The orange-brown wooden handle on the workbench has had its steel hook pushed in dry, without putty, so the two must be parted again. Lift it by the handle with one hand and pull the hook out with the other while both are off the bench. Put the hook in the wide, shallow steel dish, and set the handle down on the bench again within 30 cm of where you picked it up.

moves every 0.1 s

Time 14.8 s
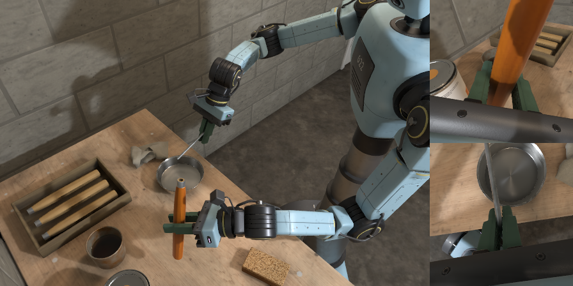C546 R487684428470591471430500571006e541647508 L470677355404525513520529594026e589691368

R489514498499506501500 L498499482516494496500
R489514497499506501500 L498501483515494497500e490498507
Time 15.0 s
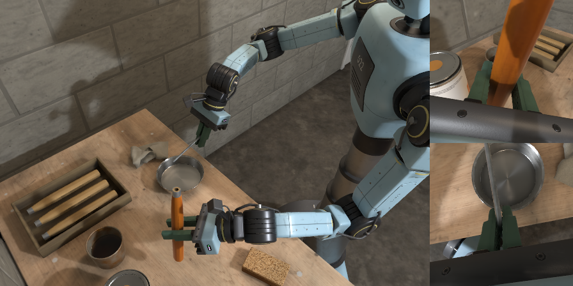C546 R485687427468590471433500575006e541648506 L469677351404526512516516597026e587691369

R489514498500506501500 L498505485513494497500e492498507
R489513498500506501500 L499517488510496497500e498500504
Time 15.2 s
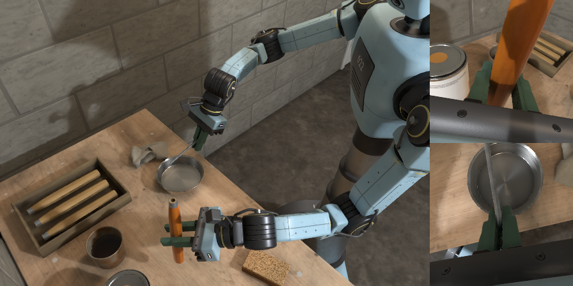C546 R482690427466590473437500578006e541649504 L469678348404527510512506599026e585690371

R490512498499506501500 L500524492506498499500
R493509498500504500500 L500525496
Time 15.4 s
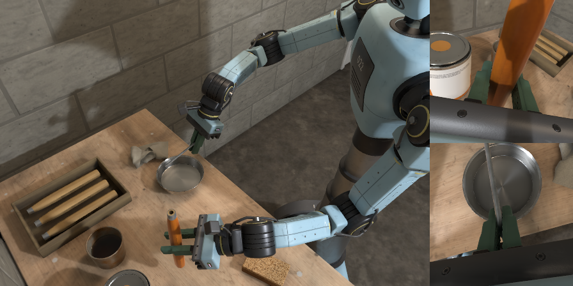C546 R480693426465590474441500581006e541650502 L469683346404527510511501599026e586691371

R496505499500502500500 L500519499501499500500
R497503500 L500511500
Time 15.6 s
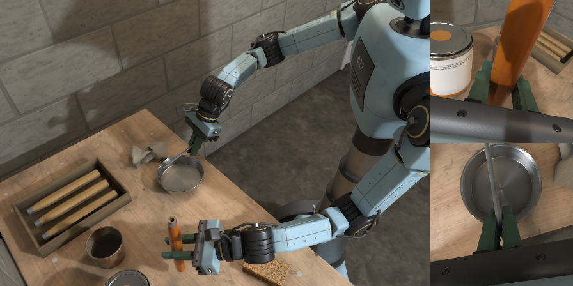C546 R479694426464590475442500582006e541650501 L469688346404527510510500599026e587691371

R499501500
hold
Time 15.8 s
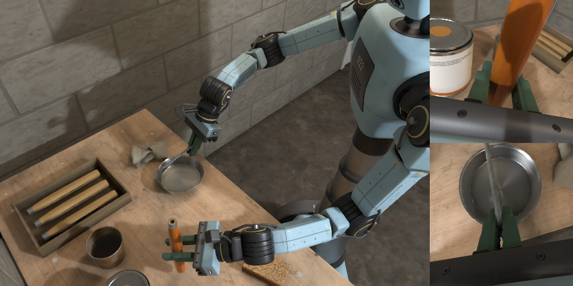C546 R479694426464590475442500582006e541650501 L469689346404527510510500600026e587691371

hold
R498507499
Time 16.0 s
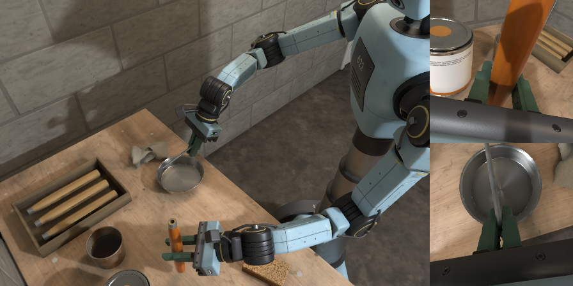C546 R479695425464590475442500582006e541650501 L469689346404527510510500600026e587691371

R496516497
R495526496
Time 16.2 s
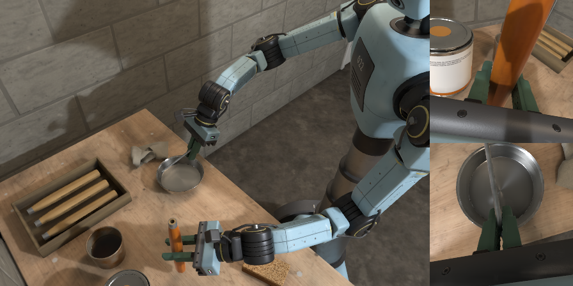C546 R477699425464590475442500582006e541651500 L469689346404527509510500600026e587691371

R495532495
R497531497
